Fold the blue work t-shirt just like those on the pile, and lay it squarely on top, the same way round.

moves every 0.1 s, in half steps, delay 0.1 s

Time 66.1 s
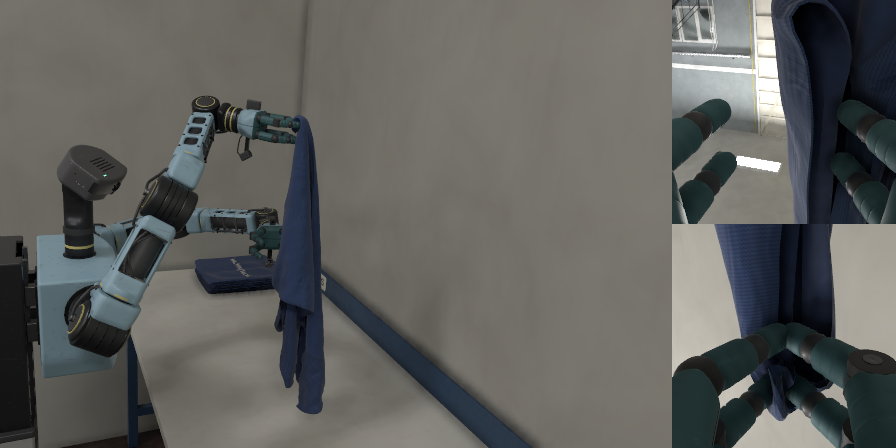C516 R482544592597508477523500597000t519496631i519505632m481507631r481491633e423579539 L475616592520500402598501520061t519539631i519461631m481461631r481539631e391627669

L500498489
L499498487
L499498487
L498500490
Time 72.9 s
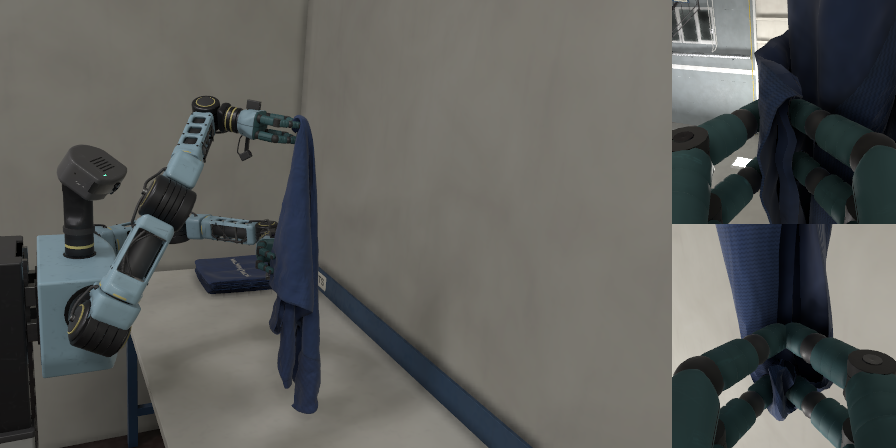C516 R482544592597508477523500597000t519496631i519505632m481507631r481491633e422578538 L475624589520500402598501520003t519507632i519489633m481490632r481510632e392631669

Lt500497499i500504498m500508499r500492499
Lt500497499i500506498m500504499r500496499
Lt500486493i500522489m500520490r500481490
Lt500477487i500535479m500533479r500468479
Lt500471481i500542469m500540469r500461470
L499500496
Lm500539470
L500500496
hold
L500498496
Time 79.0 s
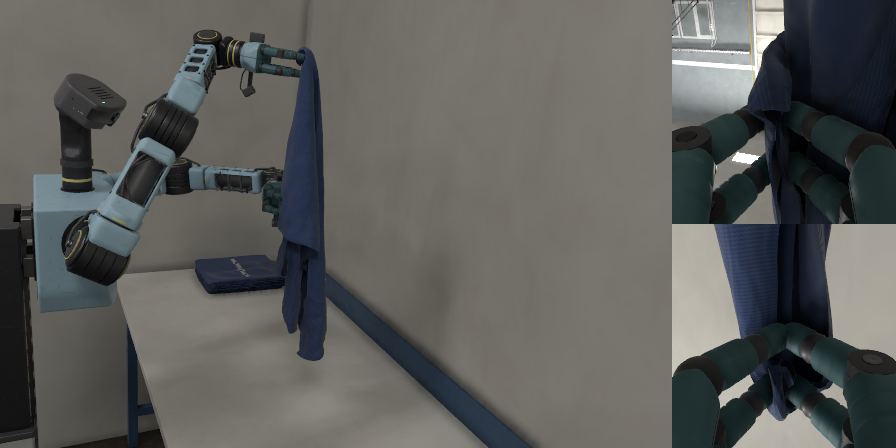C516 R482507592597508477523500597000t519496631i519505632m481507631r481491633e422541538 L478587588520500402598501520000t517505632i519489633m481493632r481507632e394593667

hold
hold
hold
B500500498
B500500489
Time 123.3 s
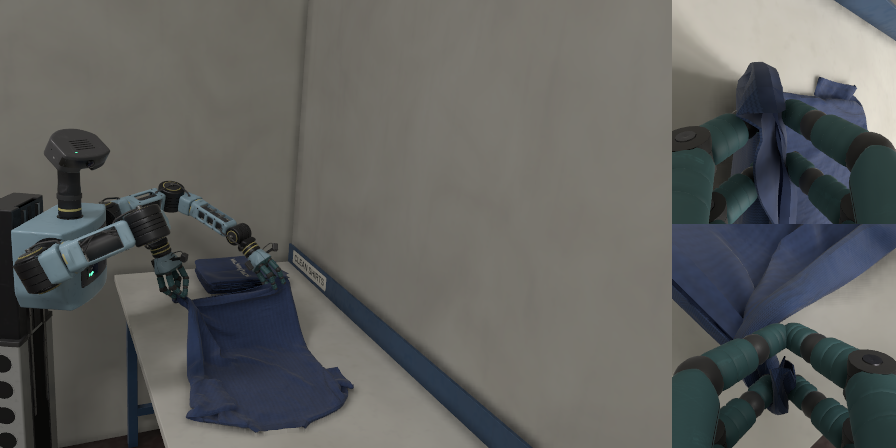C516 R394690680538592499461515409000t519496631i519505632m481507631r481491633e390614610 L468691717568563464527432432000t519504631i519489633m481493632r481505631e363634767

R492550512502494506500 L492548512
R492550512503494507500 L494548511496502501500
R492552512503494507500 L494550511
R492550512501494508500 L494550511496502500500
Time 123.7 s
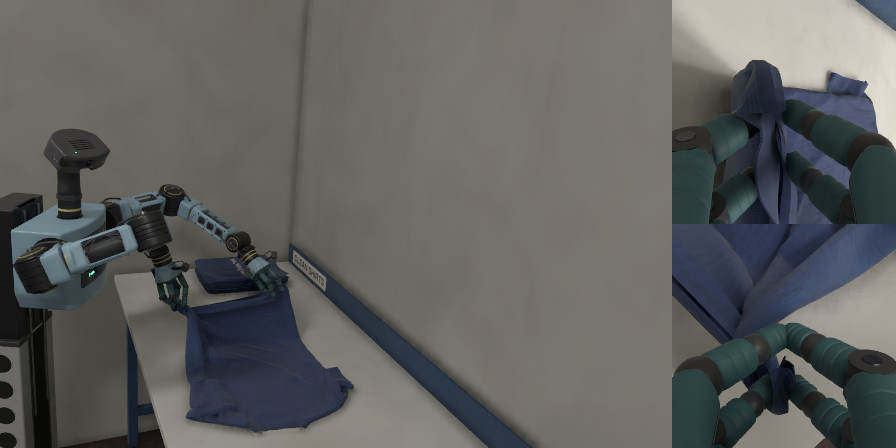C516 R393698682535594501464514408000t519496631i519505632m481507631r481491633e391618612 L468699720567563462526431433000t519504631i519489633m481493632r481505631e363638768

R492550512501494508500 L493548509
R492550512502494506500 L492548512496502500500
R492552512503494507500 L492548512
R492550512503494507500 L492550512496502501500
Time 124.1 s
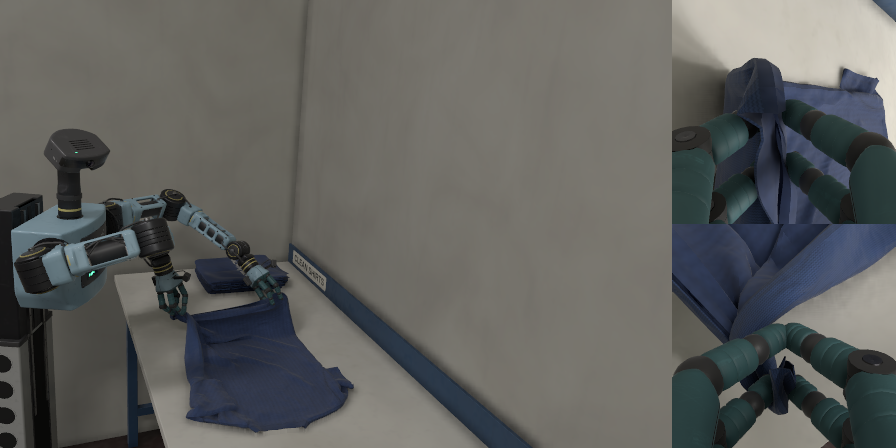C516 R393706685531595503466514407000t519496631i519505632m481507631r481491633e392623615 L467707722567562459526429434000t519504631i519489633m481493632r481505631e363642768

R492550512503492507500 L494548511
R492550512502492506500 L494548511496502501500
R492548512500494506500 L493546509
R494534507 L494532507497502499500
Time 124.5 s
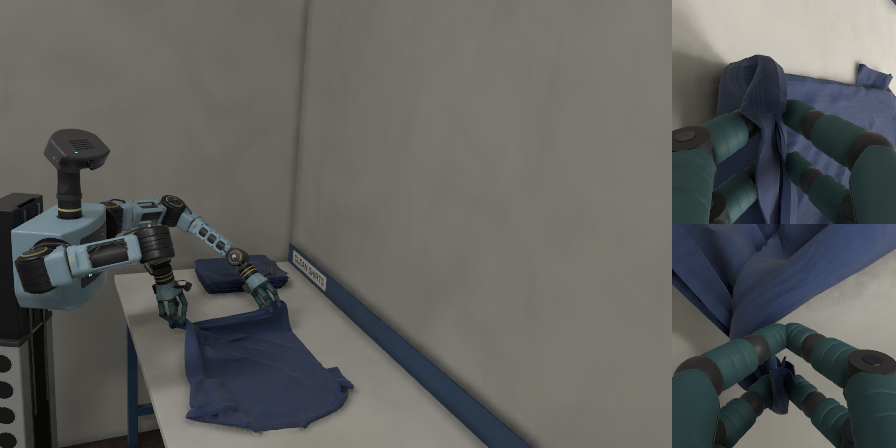C516 R392715687527596504469513406000t519496631i519505632m481507632r481491633e393628617 L466715724566562457526428435000t519504631i519489633m481493632r481505631e363648768

L494518502
R497506499
hold
hold
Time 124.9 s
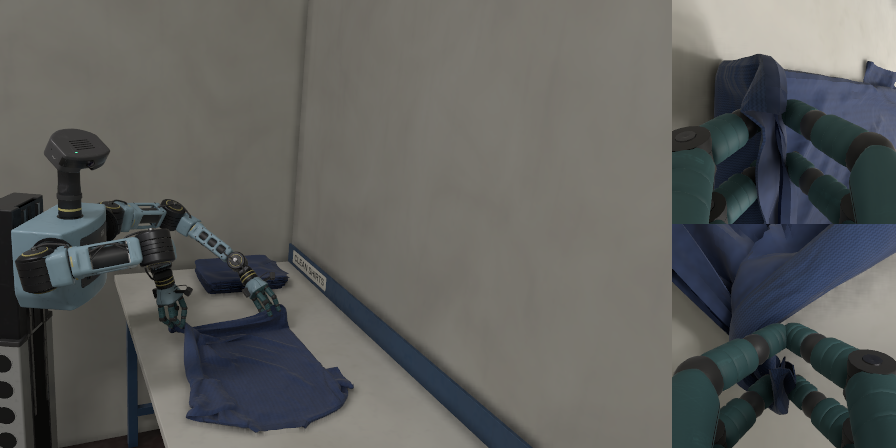C516 R391718688526597505469513406000t519496631i519505632m481507632r481491633e393631618 L466718725566561456525427436000t519504631i519489633m481493632r481505631e363651767

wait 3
R499498496 L499496496
hold
hold
R499500496
hold
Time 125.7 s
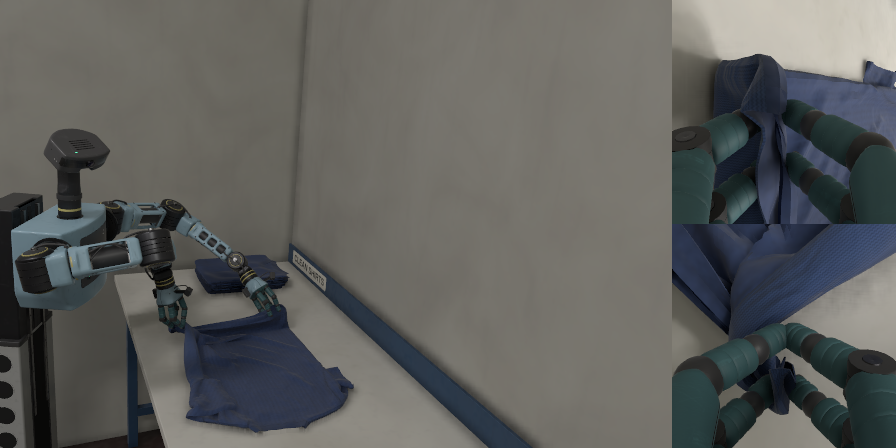C516 R391718687526597505469513406000t519496631i519505632m481507632r481491632e393631618 L466718724566561456525427436000t519504631i519489633m481493632r481505631e363651767

hold
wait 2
B497507500
B491520500
B485534500
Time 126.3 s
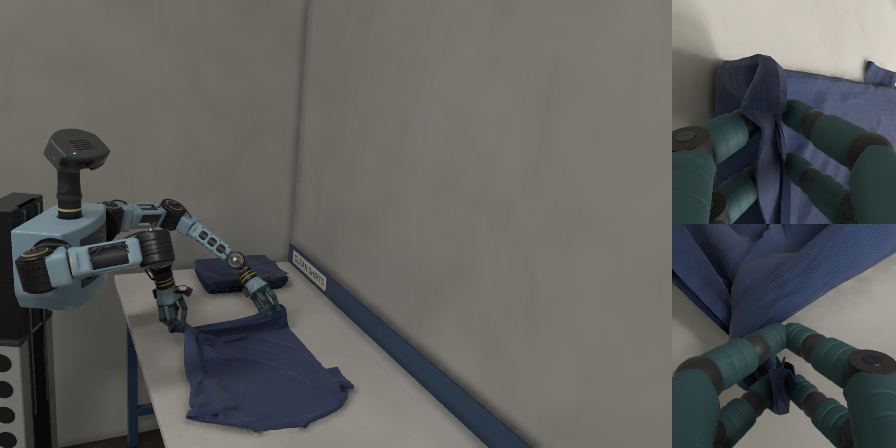C516 R391718688525597505469513406000t519496631i519505632m481507632r481491632e392631619 L465718725566562457525428435000t519504631i519489633m481493632r481505631e362651768

B481542500
B480543500
B483538500
B488527500
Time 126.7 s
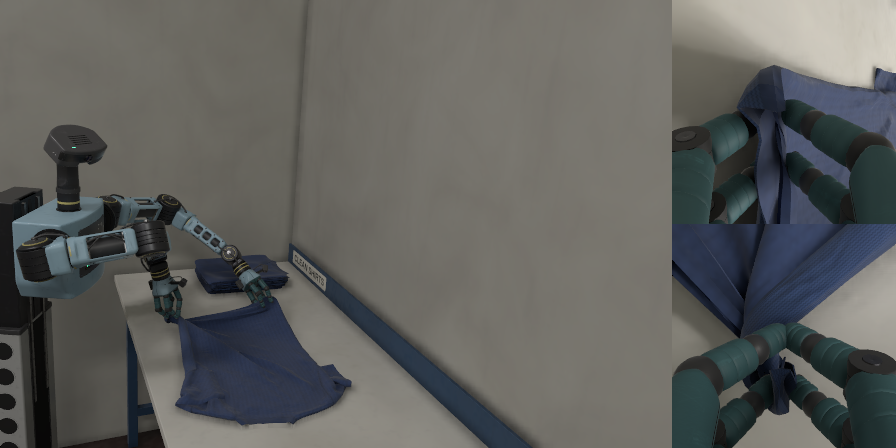C516 R382718707526597504469512406000t519496631i519505632m481508632r481491632e385631635 L456718744566561456525427436000t519504631i519489633m481493632r481505631e354651784

B494512500
hold
L501496491
hold
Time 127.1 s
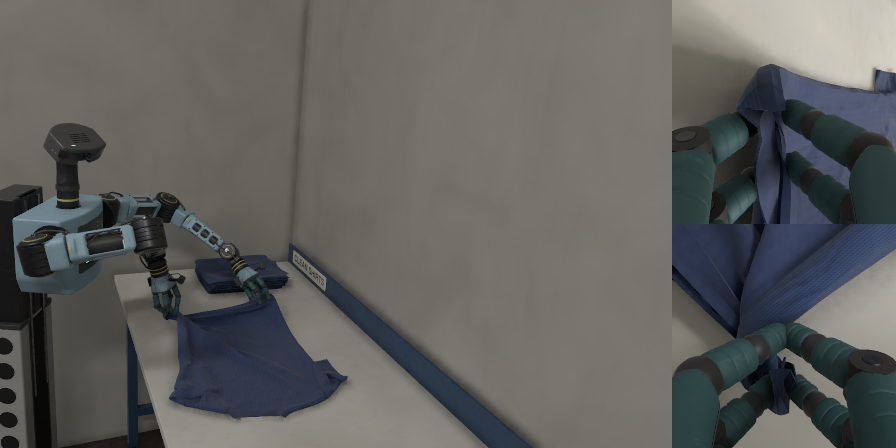C516 R380718710526597505469513406000t519496631i519505632m481508632r481491632e382631641 L455718748566561456525428436000t519504631i519489633m481493632r481505631e352651791

R493498505500498500500
hold
hold
hold
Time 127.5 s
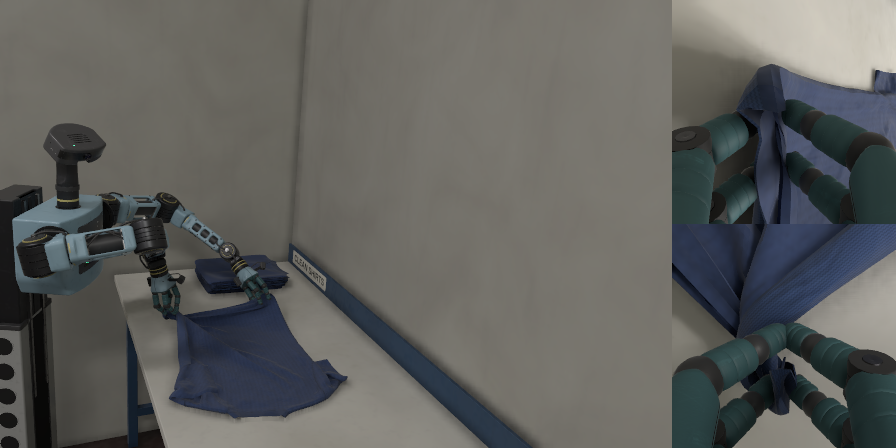C516 R380718711526597505470513405000t519496631i519505632m481508632r481491632e381631641 L454718748566561456525427436000t519504631i519489633m481493632r481505631e351651791

hold
hold
hold
hold
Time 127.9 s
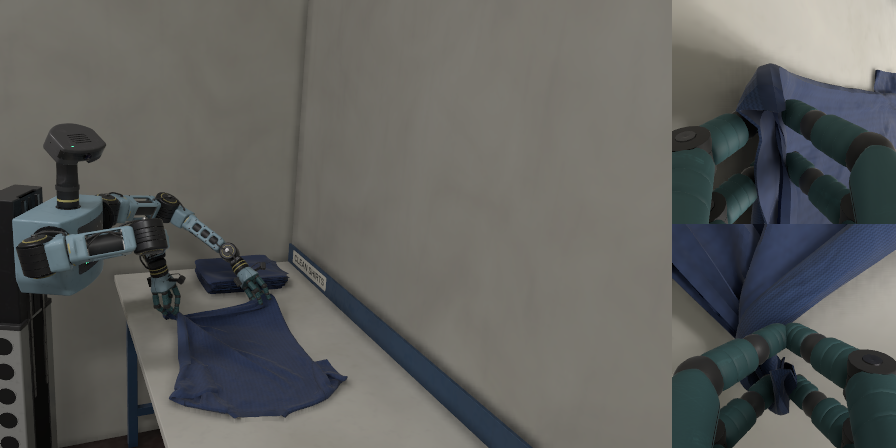C516 R380718711526597505470513405000t519496631i519505632m481508632r481491632e382631641 L455718748566561456525427436000t519504631i519489633m481493632r481505631e351651791

hold
hold
hold
hold
hold
hold
hold
hold
hold
hold
hold
Rr500540470
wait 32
R499498496503512501500
R497498493505524502500
R494496491508534503500
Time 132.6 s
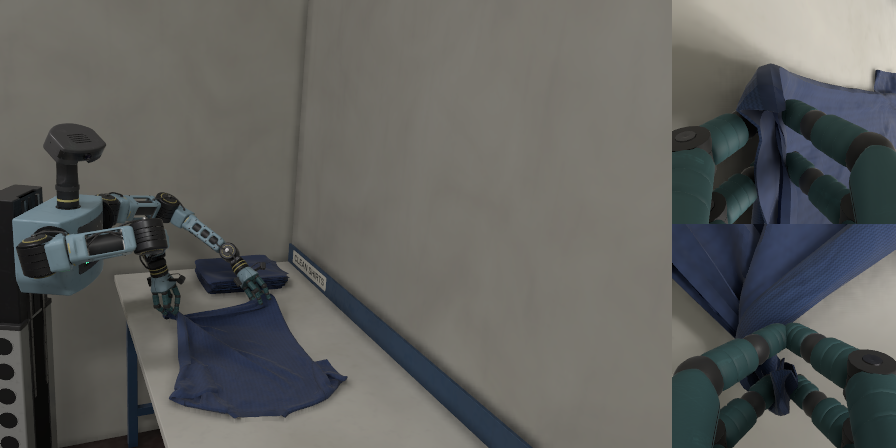C516 R380718711526597505469513406000t519496631i519505632m481508632r481492632e382631641 L455718748566561456525427436000t519504631i519489633m481493632r481505631e351651791

R494496491509538505500r500540470
R494496491509538505500
R494498491509540505500
R496498491510540503500
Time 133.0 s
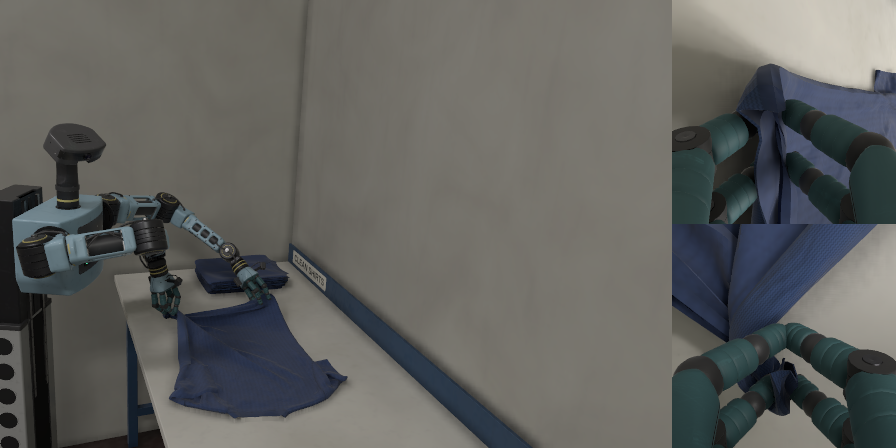C516 R379718710524597504451516414000t519496631i519505632m481508632r481492632e382632640 L455718748566561456525427436000t519504631i519489633m481493632r481505631e351651791

R496498491510540503500
R494496491510538503500
R494496491509538505500
R494496491509538505500
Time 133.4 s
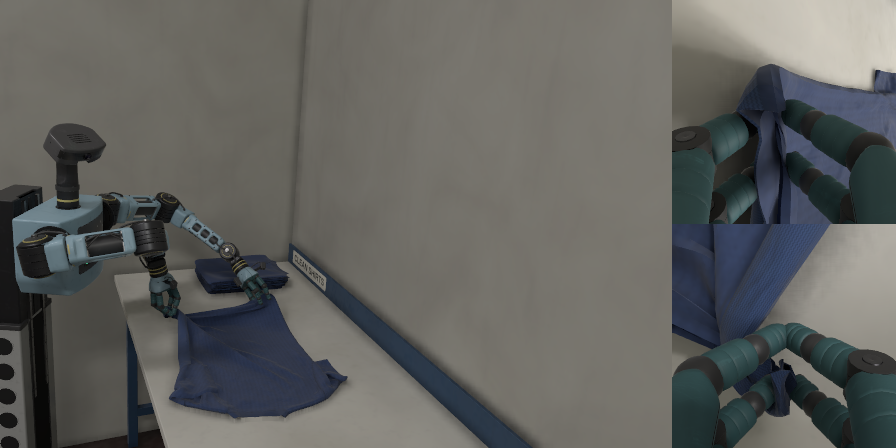C516 R379718709523597504433519428000t519496631i519505632m481508632r481492632e383632639 L455718748566561456525427436000t519504631i519489633m481493632r481505631e351651791

R494496491509540505500
R494496491509540505500
R494498491509540505500
R494498491509538505500
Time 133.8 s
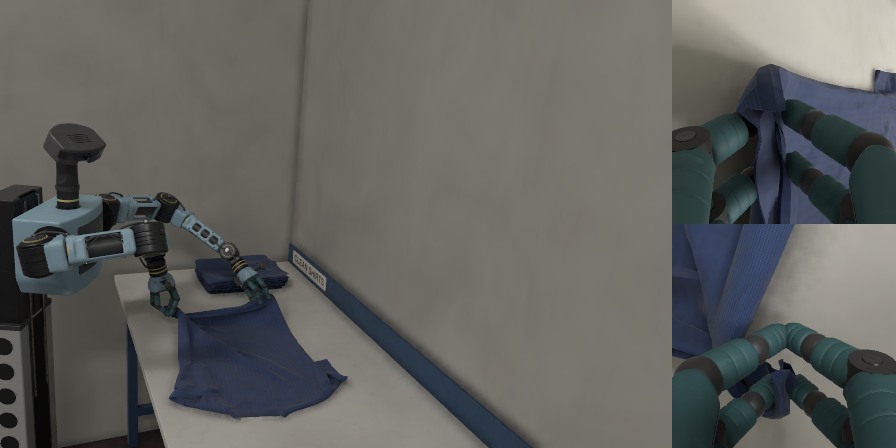C516 R378717708521598504419520445000t519496631i519505632m481508632r481492632e383632637 L455718748566561456525427436000t519504631i519489633m481493632r481505631e351651791

R493500494509538505500
R493500494509540505500
R492500497507540506500
R492500497507540506500
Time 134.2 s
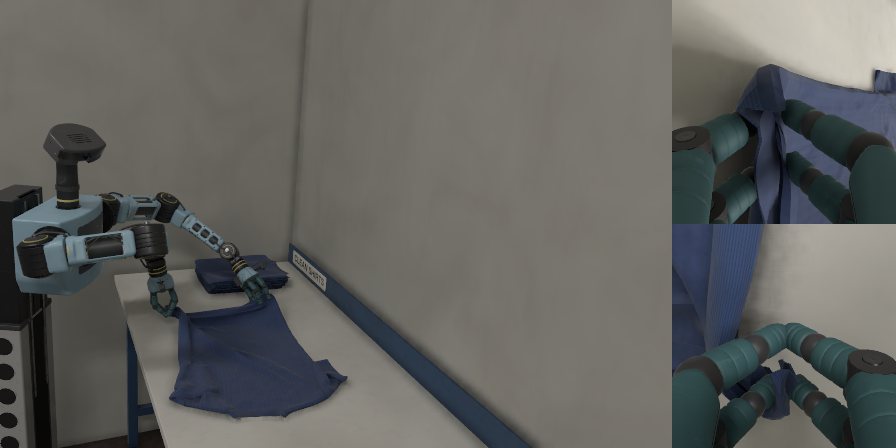C516 R378717707519598504408520465000t519496631i519505632m481508632r481492632e384633636 L455718748566561456525427436000t519504631i519489633m481493632r481505631e351651791

R492500497506540504500
R492500497508540503500
R491500495509540505500
R491500495509538505500
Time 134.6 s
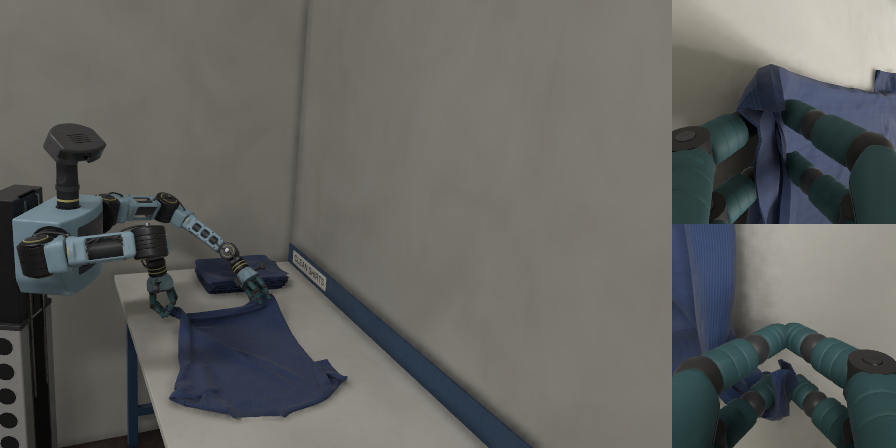C516 R377717706518598503402518487000t519496631i519505632m481508632r481492632e384634636 L455718748566561456525427436000t519504631i519489633m481493632r481505631e351651791

R491500495507538506500
R492500497507538506500
R492500497507540506500
R492500497509540505500
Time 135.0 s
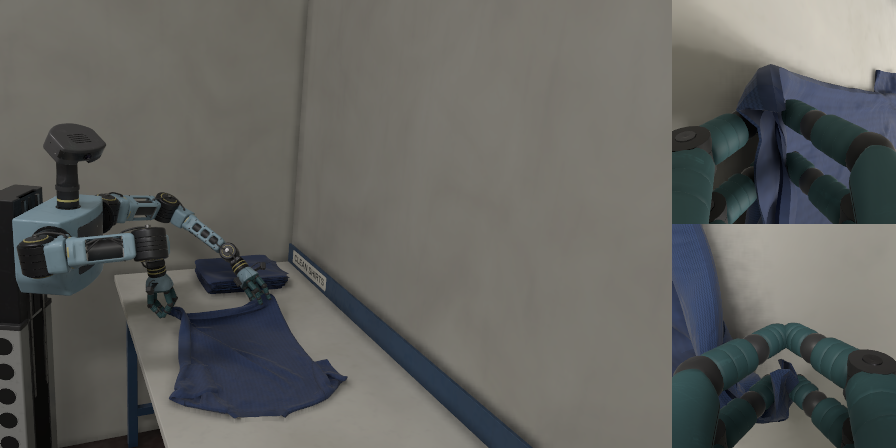C516 R376718706515599504402515509000t519496631i519505632m481508632r481492632e384635635 L455718748566561456525427436000t519504631i519489633m481493632r481505631e351651791

R492500497509538505500
R492500497506528504500
hold
hold
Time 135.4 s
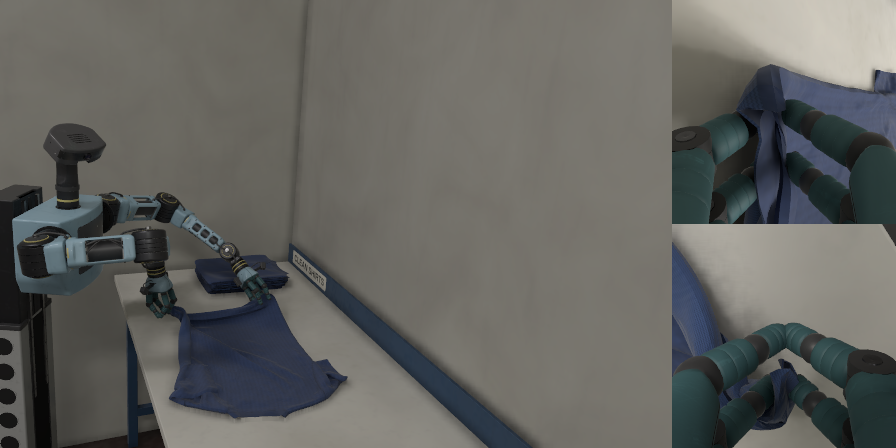C516 R375718706513599505405511530000t519496631i519505632m481508632r481492632e385636634 L455718748566561456525427436000t519504631i519489633m481493632r481505631e351651791

hold
R499498498
hold
hold
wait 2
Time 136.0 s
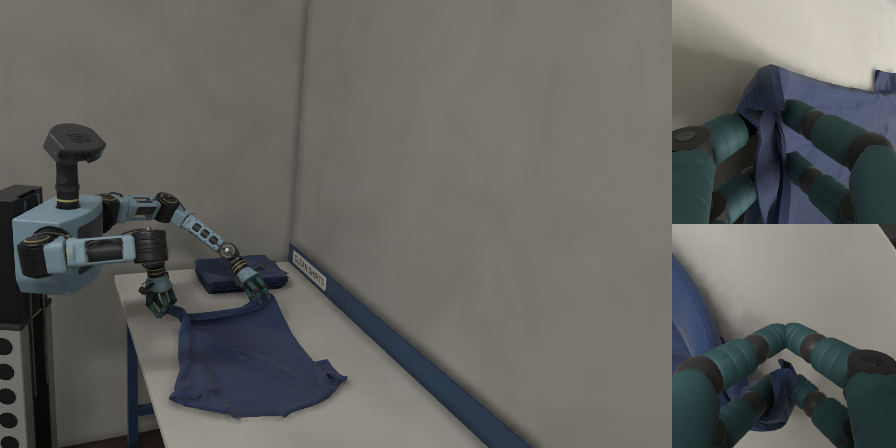C516 R375718706513599505406511532000t519496631i519505632m481508632r481492632e385636634 L455718748566561456525427436000t519504631i519489633m481493632r481505631e351651791

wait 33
R497506499 L497502499
R498514501 L496508500
R496520501 L496512500
R497522503e497506510 L496512500
R499522503 L496512501
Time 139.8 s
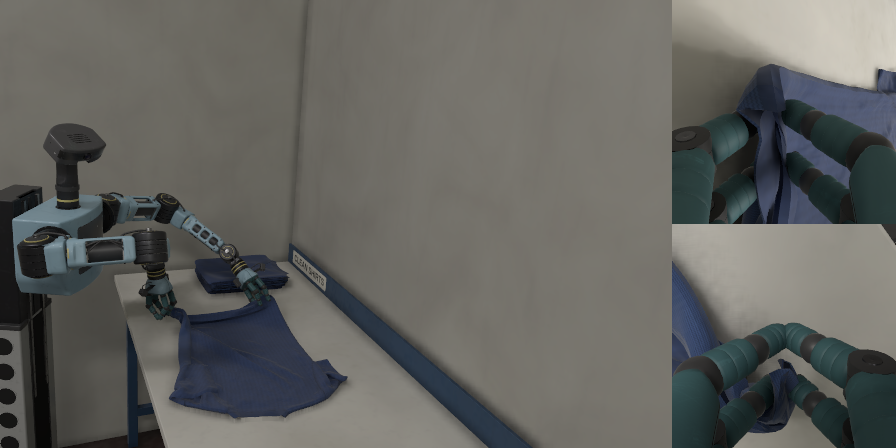C516 R374720706513599505406510532000t519496631i519505632m481508632r481492632e385637634 L454720748566561456525427436000t519504631i519489633m481493632r481505631e351652791

R499522503 L496514501
R499520503 L496514501
R496520501 L496514501
R498522501 L496514500
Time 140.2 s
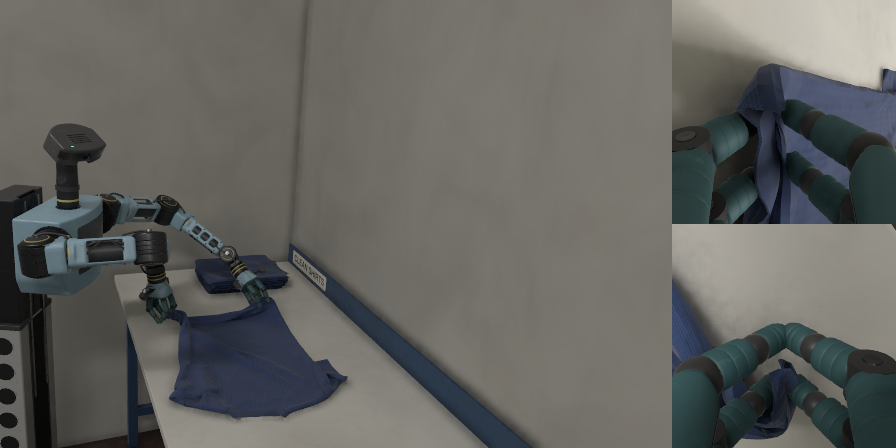C516 R375724707513599505406511532000t519496631i519505632m481508632r481492632e384638636 L454722749566561456525427436000t519504631i519489633m481493632r481505631e351654790

R496522501 L496514500
R497522503 L496514501
R497520503 L496512501
R498516501 L496508501
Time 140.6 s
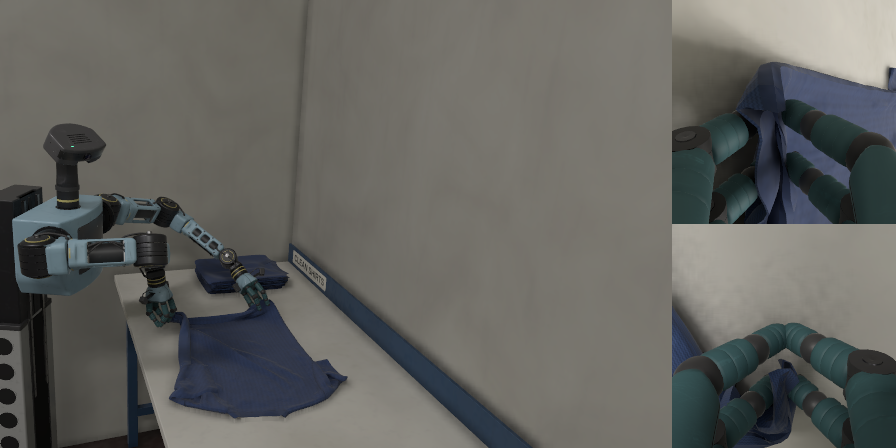C516 R374727708513599505406511532000t519496631i519505632m481508632r481492632e384640637 L454725749566561456525427436000t519504631i519489633m481493632r481505631e351656790

hold
hold
hold
hold
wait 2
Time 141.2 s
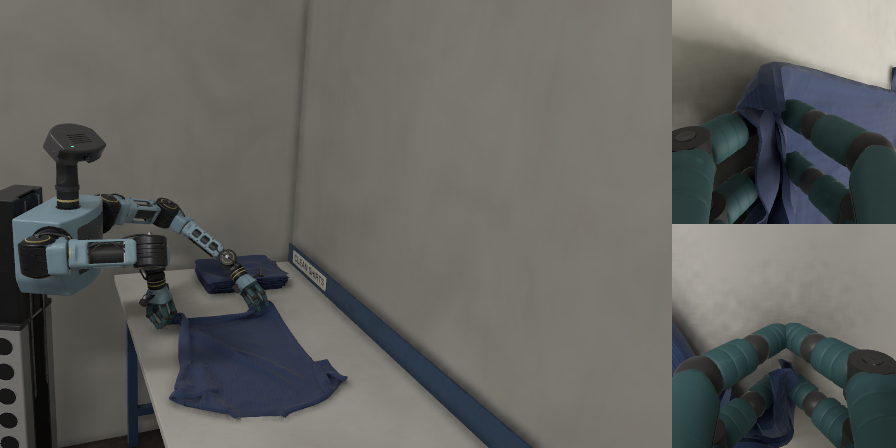C516 R374729708513599505406511532000t519496631i519505632m481508632r481492632e384642638 L454726749566561456525427436000t519504631i519489633m481493632r481505631e351657790

R497496499t500520487i500467476m500466477r500535476
R497494499t500494499i500495495m500494495r500507495
R497492499t500467503i500533501m500531501r500469501
R499492498t500454501i500548500m500545499r500456499
R499492498i500545500m500547498r500454498
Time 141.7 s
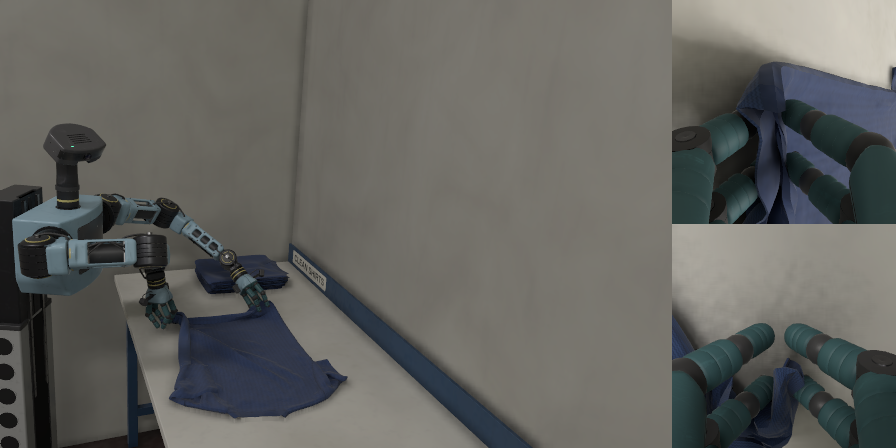C516 R374728708513599505406511532023t519478633i519517633m481519633r481481633e384641638 L454726749566561456525427436000t519504631i519489633m481493632r481505631e351656790

Rt500478497m500526497r500474497
R497492497m500510498r500490498
R497490497m500501500
R494478496
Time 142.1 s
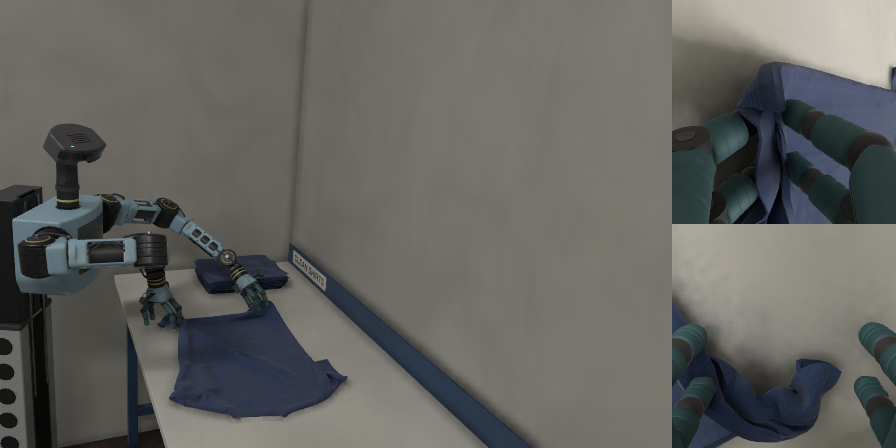C516 R374727708513599505406511532088t519447631i519552631m481554631r481447631e384641638 L454726749566561456525427436000t519504631i519489633m481493632r481505631e351656790

R492466497
R490456495
R491452493500498500500
R497452482499494503500
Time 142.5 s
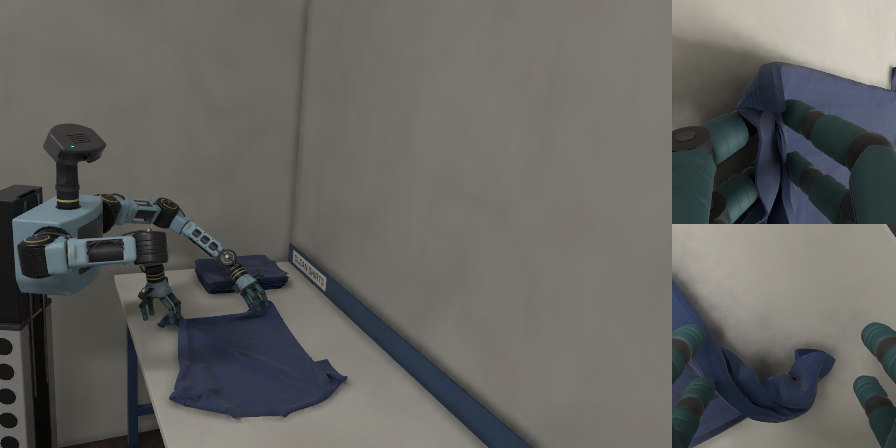C516 R373722707513599505406511532090t519447631i519553631m481553631r481447631e384638637 L454726749566561456525427436000t519504631i519489633m481493632r481505631e351656790

R503450471498488505500
R508450460495484509500
R510450455495482509500
R510450455495482509500
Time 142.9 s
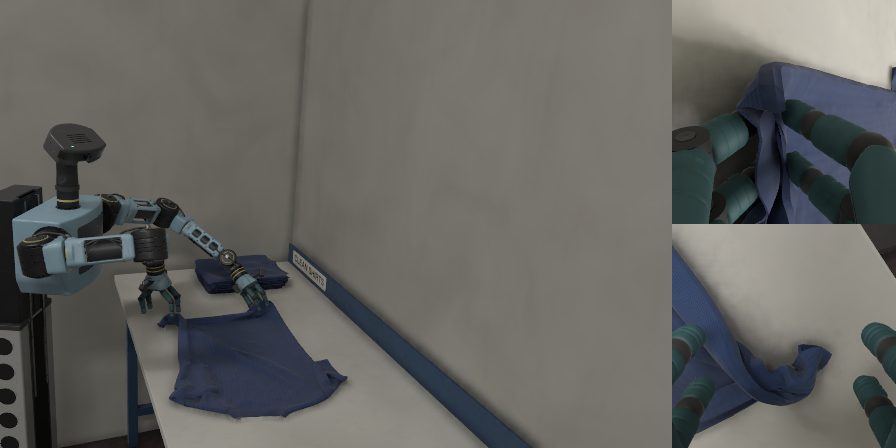C516 R374714703510599505404508526090t519447631i519553631m481553631r481447631e385634631 L454726749566561456525427436000t519504631i519489633m481493632r481505631e351657790

R510452455495480509500
R512450454495480509500
R511450453493480509500
R511450453493482509500
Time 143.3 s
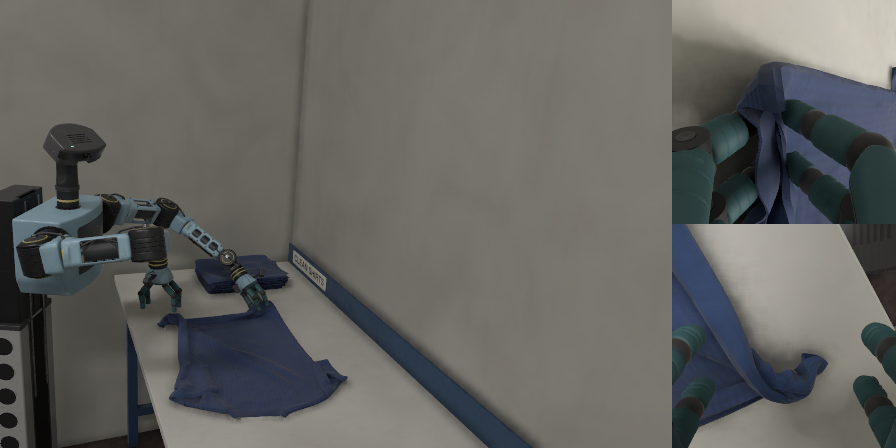C516 R376706696505600503401504516090t519447631i519553631m481553631r481447631e386631623 L454726749566561456525427436000t519504631i519489633m481493632r481505631e351657790

R508454456495482509500
R506466467496488506500
hold
hold
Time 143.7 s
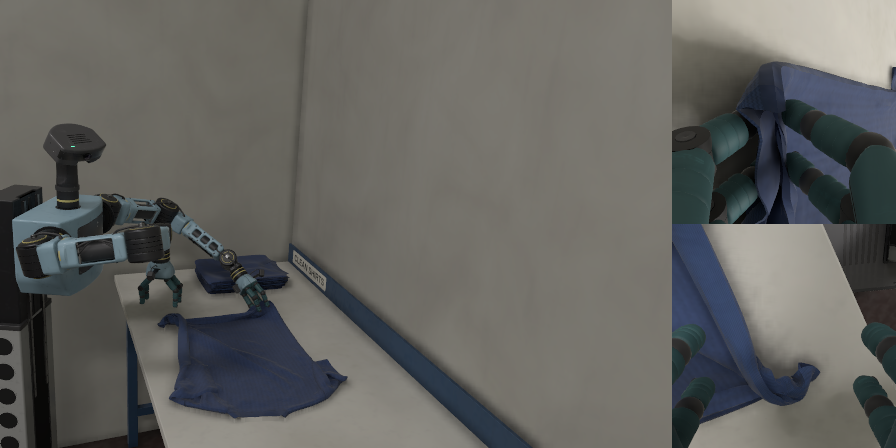C516 R377700690501600501400501507090t519447631i519553631m481553631r481447631e387628616 L454726749566561456525427436000t519504631i519489633m481493632r481505631e351657790

hold
hold
hold
R506508504500494500500t500512500i500488500m500489500r500512500
R513516512500488500500
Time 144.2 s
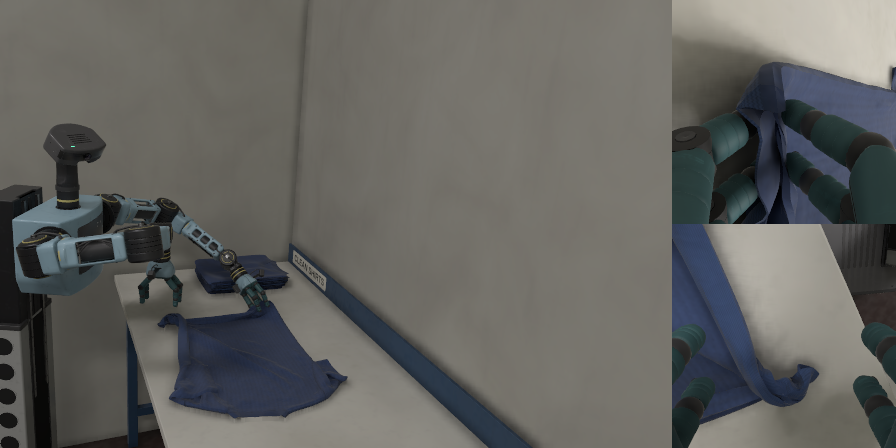C516 R378699689500600500400500506090t519447631i519553631m481553631r481447631e386628615 L454726750566561456525427436000t519504631i519489633m481493632r481505631e351657790

R520524518500482500500t500511500i500489500m500489500r500512500
R521526520500482500500t500511500i500489500m500489500r500512500
R521526520500480500500t500512500i500488500m500489500r500512500
R521526520500480500500t500505500i500490500m500489500r500510500
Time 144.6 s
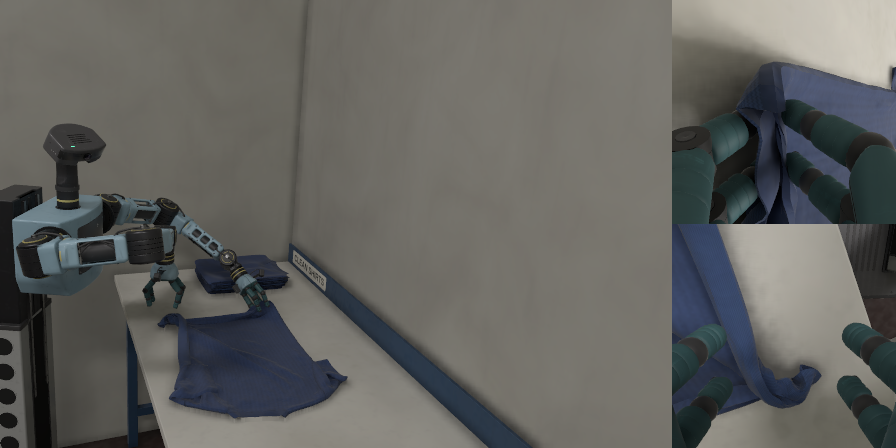C516 R380702692500600500400500498063t519461631i519540631m481541632r481460631e387630618 L454726749566561456525427436000t519504631i519489633m481493632r481505631e351657790

R521526520502480499500t500505500i500495500m500495500r500505500
R523526519501482497500t500501500m500499500r500501500
R523528519501482497500t500506499i500493499m500494499r500507499
R523528519501482497500t500501500i500499500m500499500r500501500
